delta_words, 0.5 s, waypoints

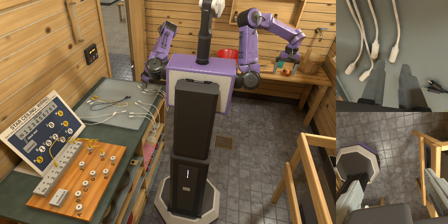R 703 662 1243, 0 100 0, 97 0 -23, 94. L -179 954 1532, -28 95 13, -43 0 -90, 23. Base. Camera 1023, 0 62 79, 100 -1 0

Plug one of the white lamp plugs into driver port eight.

R right 0 L left 3 down 44 tipaway 7 cw 3 tipleft 15
